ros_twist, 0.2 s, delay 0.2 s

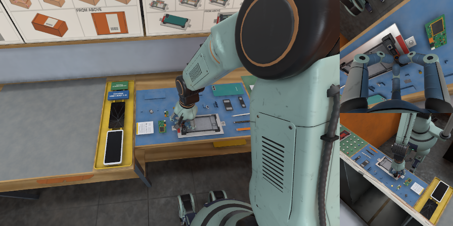R 382 103 853, -1 0 -100, 87 50 -1, 14, tips 0 -15 133, 13 7 132, -13 7 132. Base. Camera 42 203 1488, 53 -6 -85, -10 -99 0

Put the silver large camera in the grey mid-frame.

twist: {linear: {x: 0.000, y: 0.000, z: 0.010}, angular: {x: 0.00, y: 0.00, z: 0.00}}
gripper: {position: 0.014}
thumb: {thumb_x: 0.000, thumb_y: 0.000, thumb_z: 0.000}
index: {index_x: 0.000, index_y: 0.000, index_z: 0.000}
middle: {middle_x: -0.002, middle_y: 0.005, middle_z: 0.000}
cmd_vel: {linear: {x: 0.000, y: 0.000}, angular: {z: 0.00}}
